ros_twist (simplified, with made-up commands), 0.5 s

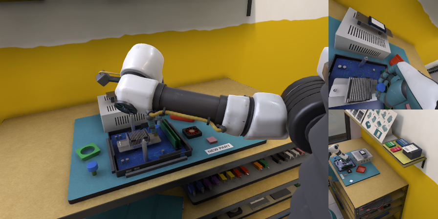R 418 -358 69, 0 1 -100, 12 -99 -1, 17, tips 16 30 124, 24 62 125, 6 62 125, -10 40 59, -21 40 54. Base. Camera 234 118 356, 28 -86 -42, -96 -27 -7

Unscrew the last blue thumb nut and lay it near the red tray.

twist: {linear: {x: 0.001, y: 0.001, z: 0.000}, angular: {x: -0.01, y: 0.00, z: 1.99}}
gripper: {position: 0.002}
thumb: {thumb_x: -0.002, thumb_y: -0.001, thumb_z: 0.000}
index: {index_x: 0.000, index_y: 0.000, index_z: 0.000}
middle: {middle_x: 0.000, middle_y: 0.000, middle_z: 0.000}
ring: {ring_x: 0.000, ring_y: 0.001, ring_z: -0.002}
little: {little_x: -0.001, little_y: 0.002, little_z: -0.005}
cmd_vel: {linear: {x: 0.000, y: 0.000}, angular: {z: 0.000}}
